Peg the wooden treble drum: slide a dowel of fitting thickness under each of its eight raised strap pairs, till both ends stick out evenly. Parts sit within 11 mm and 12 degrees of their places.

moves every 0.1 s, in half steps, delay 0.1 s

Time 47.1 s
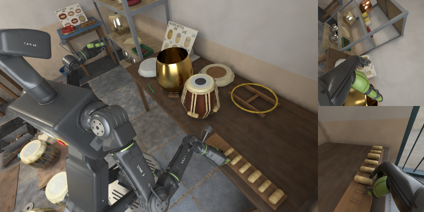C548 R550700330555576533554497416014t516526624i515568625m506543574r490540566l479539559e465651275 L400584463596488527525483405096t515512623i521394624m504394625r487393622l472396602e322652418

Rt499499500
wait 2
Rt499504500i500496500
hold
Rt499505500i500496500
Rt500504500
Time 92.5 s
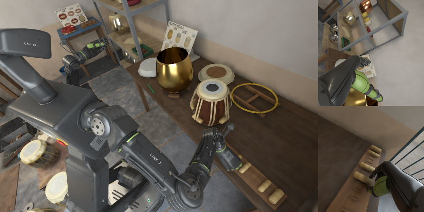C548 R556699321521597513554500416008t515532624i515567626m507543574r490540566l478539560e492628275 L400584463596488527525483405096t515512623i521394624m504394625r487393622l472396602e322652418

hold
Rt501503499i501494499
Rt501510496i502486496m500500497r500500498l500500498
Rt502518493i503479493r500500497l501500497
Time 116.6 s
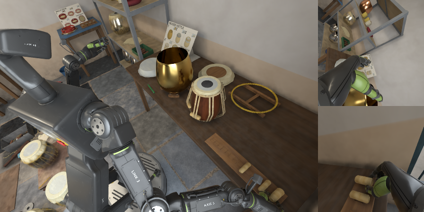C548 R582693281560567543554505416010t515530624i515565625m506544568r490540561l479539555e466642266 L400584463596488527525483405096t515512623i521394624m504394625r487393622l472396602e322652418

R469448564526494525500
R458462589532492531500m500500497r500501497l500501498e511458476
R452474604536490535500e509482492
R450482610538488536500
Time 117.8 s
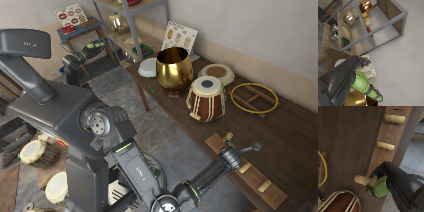C548 R550683347498533594532590470011t515530624i515565625m506545562r490542556l478541551e476638269 L400584463596488527525483405096t515512623i521394624m504394625r487393622l472396602e322652418

R466498585528494526500
R478498573523494522500
R487498558515496516500
R495498544510498510500
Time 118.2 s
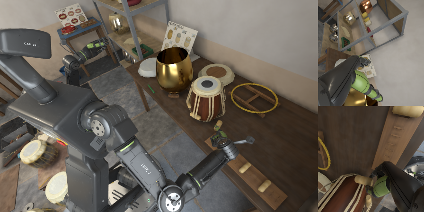C548 R545683362490516598518597486011t515530624i515565625m506545562r490542556l478541551e480644277 L400584463596488527525483405096t515512623i521394624m504394625r487393622l472396602e322652418

R497498528506498505500
hold
R499498502500500500500
hold
hold
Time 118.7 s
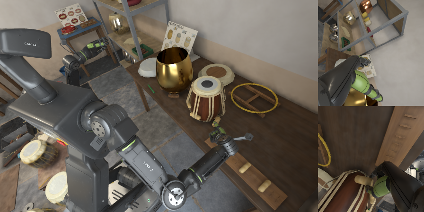C548 R545683366489513599515598489011t515530624i515565625m506545562r490542556l478541551e481645279 L400584463596488527525483405096t515512623i521394624m504394625r487393622l472396602e322652418

hold
R506496512500500497500
R510496523501500496500
R510498527
R508500526501502498500
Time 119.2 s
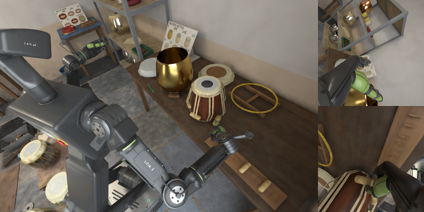C548 R546683369490512599517598490011t515530624i515565625m506545562r490542556l478541551e483645282 L400584463596488527525483405096t515512623i521394624m504394625r487393622l472396602e322652418

R509498522
R510496520500504500500
R513498520498508499500
R513500520498510499500
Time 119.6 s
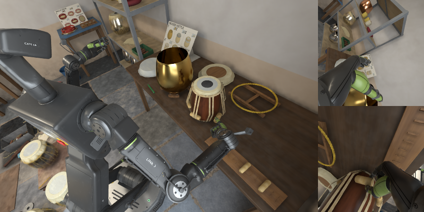C548 R549683374492512599517598489011t515530624i515565625m506545562r490542556l478541551e485646285 L400584463596488527525483405096t515512623i521394624m504394625r487393622l472396602e322652418

R515498524500510500500
R516500525500512500500
R518500526500510500500
R518500523
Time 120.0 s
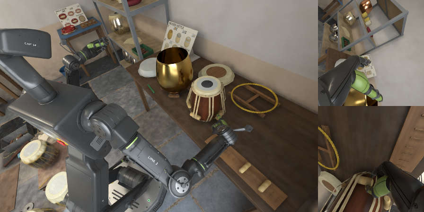C548 R553684379500513599516598488011t515530624i515565625m506545562r490542556l478541551e487647289 L400584464596488527525483405096t515512623i521394624m504394625r487393622l472396602e322652418

R514498518501502498500
R509498512
R504498505
hold
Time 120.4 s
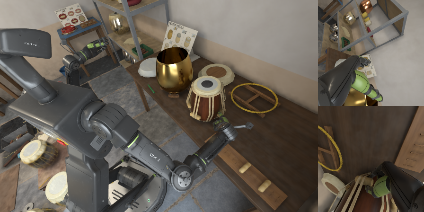C548 R556684383501512599516598488011t515530624i515565625m506545562r490542556l478541551e489647293 L400584464596488527525483405096t515512623i521394624m504394625r487393622l472396602e322652418

hold
hold
hold
Rt501511497i502489497
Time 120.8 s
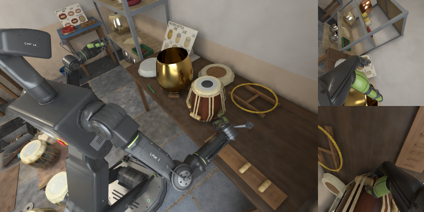C548 R556684383501512599516598488011t514530624i515566625m506545562r490542556l478541551e488647293 L400584464596488527525483405096t515512623i521394624m504394625r487393622l472396602e322652418

Rt501500500i500499500
Rt500498500i500502500
hold
R498496496
R498496489
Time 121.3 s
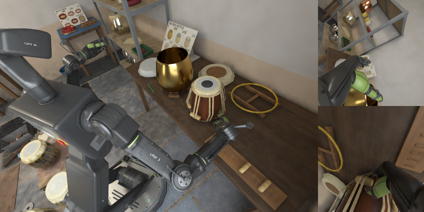C548 R556684382502512599517598488015t514527624i515568625m506545562r490542556l478541551e488647293 L400584464596488527525483405096t515512623i521394624m504394625r487393622l472396602e322652418

R498498476498500499500
R495498464494500498500
R494496448488500493500t500499500i500499500m500499503r500499502l500499502
R493496430481500488500m500498507r500499504l501497503
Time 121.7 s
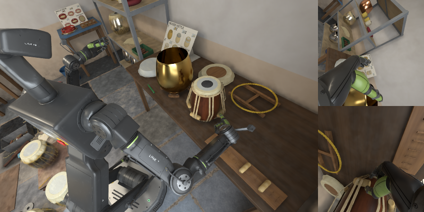C548 R556684375502517599519597483014t515527624i515568625m506545563r490542556l478541552e487645287 L400584464596488527525483405096t515512623i521394624m504394625r487393622l472396602e322652418

R492496414475502484500m500498508r500497505l501498505
R492496401464502478500m500500506r500499506
R493496402458502476500i500500501m500500505
R494494408455502474500m500500502r500501503l500500502e485454444
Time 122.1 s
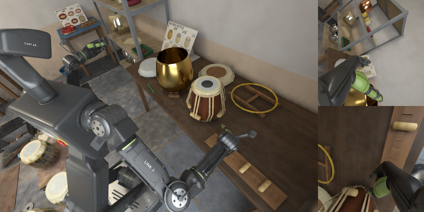C548 R555685355507540591532586460014t514527624i515568625m507543571r490540563l479539557e483637273 L400584463596488527525483405096t515512623i521394624m504394625r487393622l472396602e322652418

R498492416453502472500m500500502r500500502
R500490420453500472500i500500499m500501502r500500502l500500502
R500488423453502472500
R500486423453502472500t501499500l500500501e474494478
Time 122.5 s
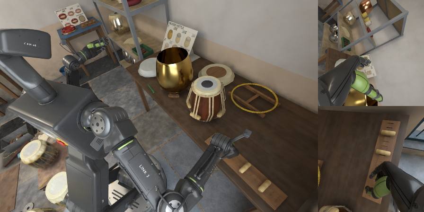C548 R555684336519566573546559434014t514527624i515568625m507544574r490540566l478539559e479630264 L400584463596488527525483405096t515512623i521394624m504394625r487393622l472396602e322652418

R499480422455502474500e466506482
R495474416455502474500e455518484
R495474416459502474500e451522486
R495480424462502477500e449528492
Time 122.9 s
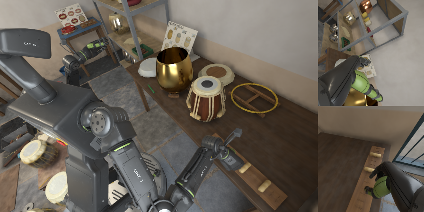C548 R555680318535580549554525420015t515526624i515568625m507544574r490540566l478539559e470632261 L400584463596488527525483405096t515512623i521394624m504394625r487393622l472396602e322652418

R497496438469502482500e453536502
R501514456474502485500e467532508
R505526474480502490500e486522509
R504528491488500493500e496514509
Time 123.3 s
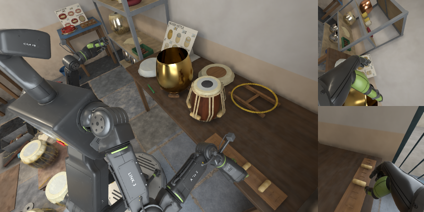C548 R556682306544584531554503416015t515526624i515568625m507544574r490540566l478539559e463638261 L400584463596488527525483405096t515512623i521394624m504394625r487393622l472396602e322652418

R504520501e500510507
R500508503e502504504
hold
hold
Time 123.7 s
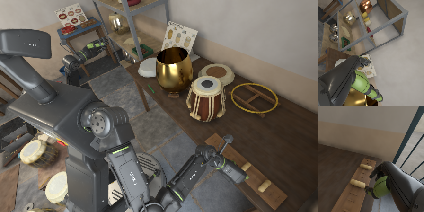C548 R557685306545584530554500416015t515526624i515568625m507544574r490540566l478539559e463639262 L400584463596488527525483405096t515512623i521394624m504394625r487393622l472396602e322652418

hold
hold
R506512505
R516526509498500499500
R518536513
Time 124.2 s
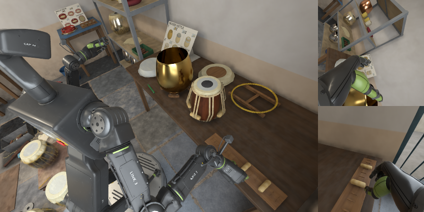C548 R558688307546584529554500416015t515526624i515568625m507544574r490540566l478539559e464641264 L400584463596488527525483405096t515512623i521394624m504394625r487393622l472396602e322652418

R515540514
R513540510e513514520
R510534507e511510516
R507524508e508508513
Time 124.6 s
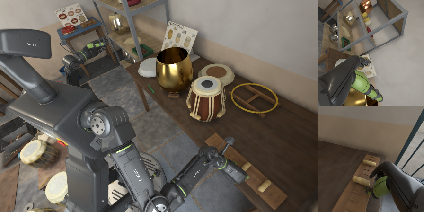C548 R562697309546584529554500416015t515526624i515568625m507544574r490540566l478539559e467644268 L400584463596488527525483405096t515512623i521394624m504394625r487393622l472396602e322652418

R504516505
R502508504
hold
hold
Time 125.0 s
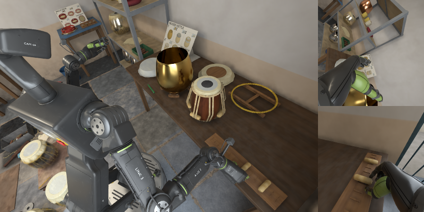C548 R563699310546584529554500416015t515526624i515568625m507544574r490540566l478539559e468645270 L400584463596488527525483405096t515512623i521394624m504394625r487393622l472396602e322652418

hold
hold
hold
R498498499
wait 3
Rt500504500i500497500
hold
Rt500504500i500497500
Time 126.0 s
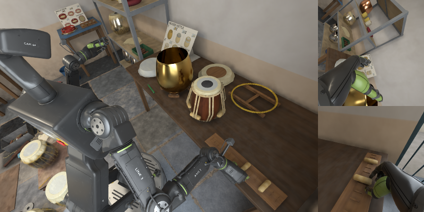C548 R562700310546584529554500416013t515527624i515567625m507544574r490540566l478539559e467645270 L400584463596488527525483405096t515512623i521394624m504394625r487393622l472396602e322652418

Rt500504500i500496500
hold
Rt500503500i500501500
Rt500502499i501497499
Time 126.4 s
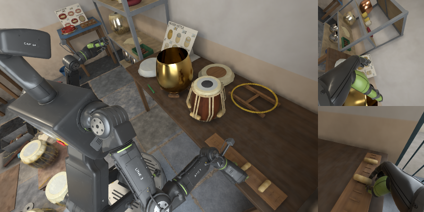C548 R562700310546584529554500416008t515531624i515565625m507544574r490540566l478539559e467645270 L400584463596488527525483405096t515512623i521394624m504394625r487393622l472396602e322652418

Rt501510497i502488497m500500498r500500498l501500499
Rt501517494i503480494m500500497r500500497l501501497
Rt502519493i503480493m500500497
R497486500503502500500t502520493i503480493m500500497r500500497l501501497
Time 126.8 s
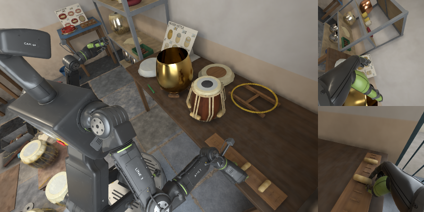C548 R563700310546584529554500416006t515532624i516563625m507544572r490540564l479540557e467645270 L400584463596488527525483405096t515512623i521394624m504394625r487393622l472396602e322652418

R495468504506502502500m500500497r500500497
R488452513512504504500m500500497l500500498
R478442529521508508500i503481493m500500497r500500497l500500498e498492489
R462444547530512513500e495500496
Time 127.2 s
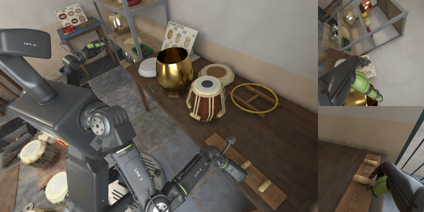C548 R561693312545583534552507415006t515532624i516562625m507544569r490540560l479540554e467644268 L400584463596488527525483405096t515512623i521394624m504394625r487393622l472396602e322652418

R448452566539514514500m500500497r500501497l500501498e487516508
R438462579545516516500e478530519
R431472586548516519500m500500497l500501498e474538528
R430478587548516519500m500500497r500501499e470540533
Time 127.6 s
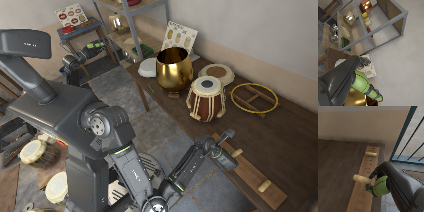C548 R549683326541575553540537416006t515533624i516562625m507544565r490541557l478541552e463649271 L400584463596488527525483405096t515512623i521394624m504394625r487393622l472396602e322652418

R426482589550514520500e465542536
R424486588550512520500e458544539
R424488588550512520500m500501500r499501499e450544543
R425486584550512517500e443540542
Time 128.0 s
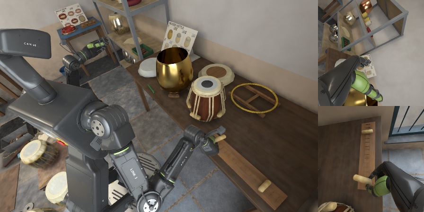C548 R533679346537557573525570433006t515533624i516562625m507544563r490542557l478541551e454658280 L400584463596488527525483405096t515512623i521394624m504394625r487393622l472396602e322652418

R427484580550510517500e434534541
R434484571546508515500e436528539
R444484561540508513500e439522534
R460488553534508511500e450518533
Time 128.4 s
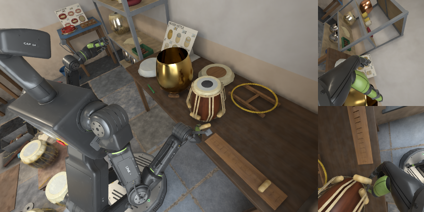C548 R519675362538533586511591460006t515533624i516562625m507545563r490543556l478541551e441665288 L399584464596488527525483405096t515512623i521394624m504394625r487393622l472396602e322652418

R477488548530506507500e467514530
R493492540522504507500
R506496529516502505500
R511498518510502503500
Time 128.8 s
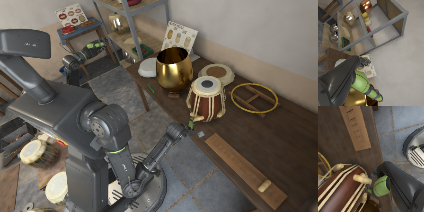C548 R515673372540518590504598478006t515533624i516562625m507545563r490543556l478541551e437667294 L399584464596488527525483405096t515512623i521394624m504394625r487393622l472396602e322652418

hold
hold
hold
hold
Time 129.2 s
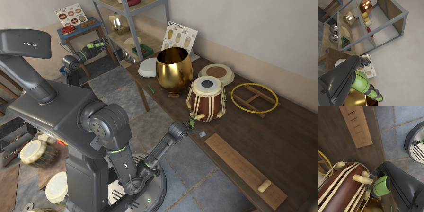C548 R516673373541516590503598481006t515533624i516562625m507545563r490543556l478541551e437668295 L399584464596488527525483405096t515512623i521394624m504394625r487393622l472396602e322652418

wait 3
R500500500t503520493
hold
R500500500
hold
hold
R503502502498498499500
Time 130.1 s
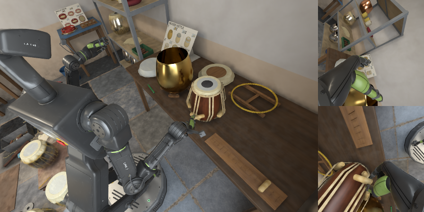C548 R516673373541516590503598481006t516533624i516563625m507545563r490543556l478541551e437668295 L399584464596488527525483405096t515512623i521394624m504394625r487393622l472396602e322652418

R507504508
R514502511498500499500
R519500512
R521500508498502499500
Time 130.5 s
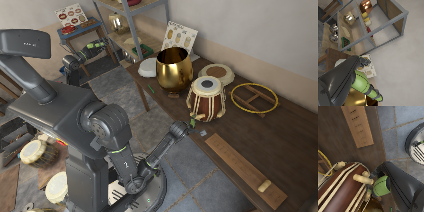C548 R518674375541516590504598480006t516533624i516563625m507545563r490543556l478541551e440668297 L399584464596488527525483405096t515512623i521394624m504394625r487393622l472396602e322652418

R522500507500504500500
R524500505500508500500
R525500504500510500500
R528500503500510500500
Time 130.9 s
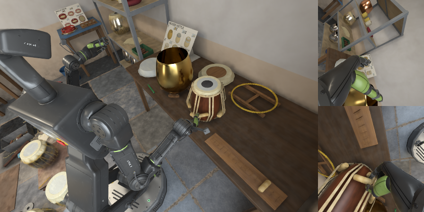C548 R524674377544516588504598480006t516533624i516563625m507545563r490543556l478541551e443669301 L400584464596488527525483405096t515512623i521394624m504394625r487393622l472396602e322652418

R529500504500510500500
R532500504500510500500
R530502503500508500500
R526500499
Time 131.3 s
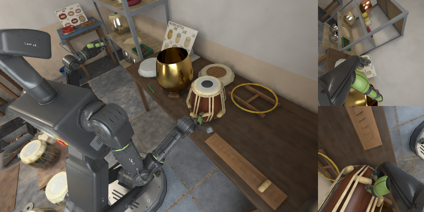C548 R530674378550516585502598480006t515533624i516562625m507545563r490543556l478541551e446670305 L399584464596488527525483405096t515512623i521394624m504394625r487393622l472396602e322652418

R517500498
Rt505520493
R504498495
hold
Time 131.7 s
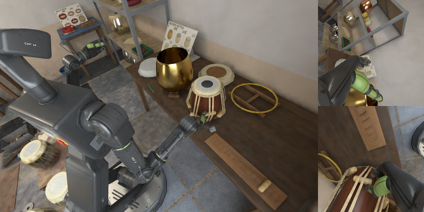C548 R533674378551516585502598480006t515532624i516562625m507545563r490543556l478541551e448670306 L399584464596488527525483405096t515512623i521394624m504394625r487393622l472396602e322652418

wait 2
Rt503510497i501490497
Rt501500500i500499500
Rt500498500i500502500
Rt500496500i500504500
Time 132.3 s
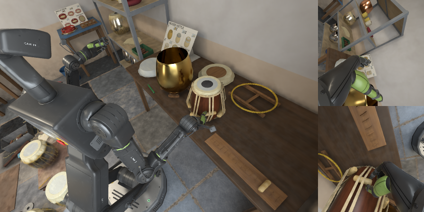C548 R533674378551516584502598480009t515530624i515563625m507545563r490543556l478541551e448670306 L399584464596488527525483405096t515512623i521394624m504394625r487393622l472396602e322652418

Rt500491500i500509500m500500502r500499502l500499501
Rm500498507r501497503l501497503
Rm500498507r500498506l501498505
Rm499499507r500499504
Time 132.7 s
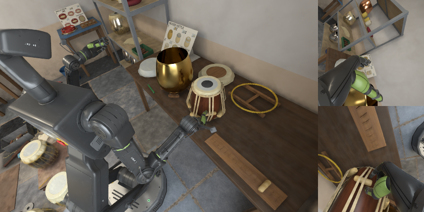C548 R534675377551516584502598480020t515522624i515572625m507544567r490540559l479539553e448670306 L400584464596488527525483405096t515512623i521394624m504394625r487393622l472396602e322652418

R495498496m499500505r500500503l500500502
R492498491r500500502l500501503e494496485
R486498482500496497500r500500502
R481498476498492493500r500500502l500500503
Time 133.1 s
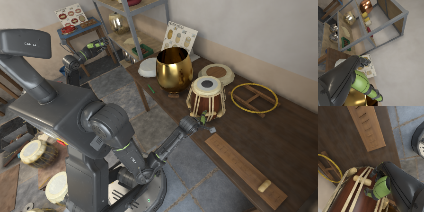C548 R533675376551517585502598480022t515521624i516573625m506543573r490540563l479539557e447669303 L400584464596488527525483405096t515512623i521394624m504394625r487393622l472396602e322652418

R482496471497486488500r500500502
R492496471493478482500m500500501r500500502
R506494472490472477500
R521494476488466473500
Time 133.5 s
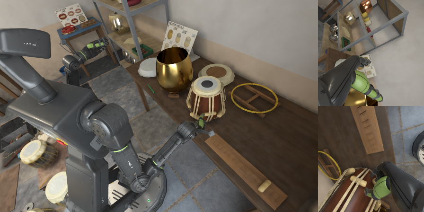C548 R529674371541516590515596476022t515521624i516573625m506543574r490540565l478539559e446666293 L399584464596488527525483405096t515512623i521394624m504394625r487393622l472396602e322652418

R530494480487462470500
R535496486488462469500
R538496489488462469500
R540496490487462468500
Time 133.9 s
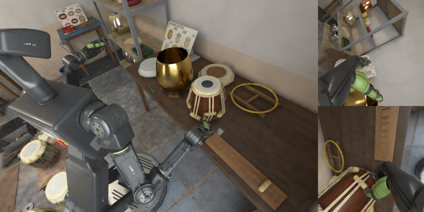C548 R535673368519517597543587476022t515521624i516573625m506543574r490540566l478539559e456660283 L400584463596488527525483405096t515512623i521394624m504394625r487393622l472396602e322652418

R540496493487462468500
R541496496487462468500
R540498497487462468500
R538498499487462468500
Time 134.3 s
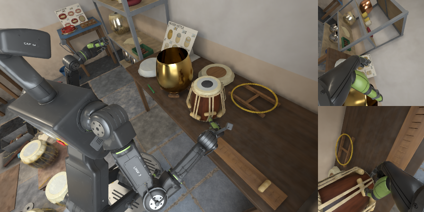C548 R543673366497525597568572484022t515521624i516573625m506543574r490540566l478539559e467652278 L400584463596488527525483405096t515512623i521394624m504394625r487393622l472396602e322652418

R536498502487462468500
R536498505487462468500
R536498509487462468500
R534496511487462468500
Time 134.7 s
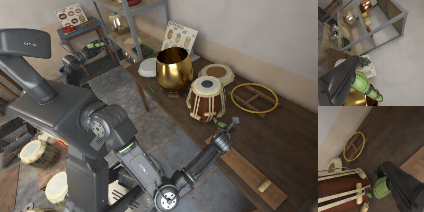C548 R551674367477538590585553499022t515521624i516573625m506543574r490540566l478539559e479646280 L400584463596488527525483405096t515512623i521394624m504394625r487393622l472396602e322652418

R532496514488462469500
R532496517488462469500
R532496521487462468500
R529494524486462465500
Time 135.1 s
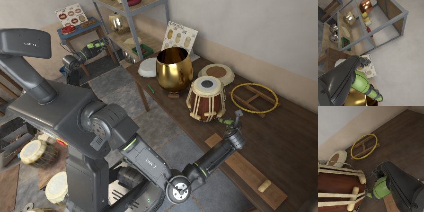C548 R558674370464552577592532521022t515521624i516573625m506543574r490540566l478539559e489642286 L400584463596488527525483405096t515512623i521394624m504394625r487393622l472396602e322652418

R527492528488462466500
R526492529487462468500
R522492531488464469500
R516492529490468473500
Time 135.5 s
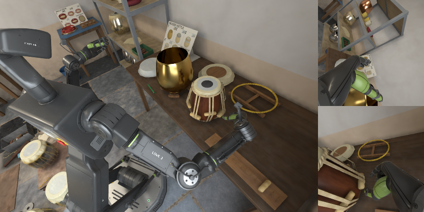C548 R564674375459568561589513544022t515521624i516573625m506543574r490540566l478539559e498638296 L400584464596488527525483405096t515512623i521394624m504394625r487393622l472396602e322652418

R508494526492474477500
R502496521493480480500
R498498516495486484500
R496498512497490490500
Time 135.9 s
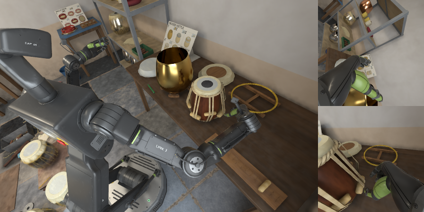C548 R566674380461578549580502559022t515521624i516573625m506543574r490540566l478539559e501637302 L400584464596488527525483405096t515512623i521394624m504394625r487393622l472396602e322652418

R495498506499494494500
hold
hold
hold
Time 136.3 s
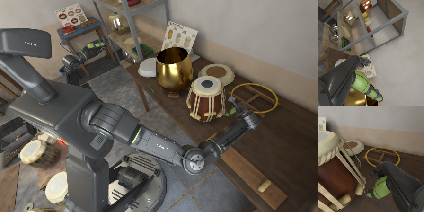C548 R566674381463580547578500562022t515521624i516573625m506543574r490540566l478539559e502637303 L400584464596488527525483405096t515512623i521394624m504394625r487393622l472396602e322652418

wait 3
R496496499
R496494499
R496494499
hold
hold
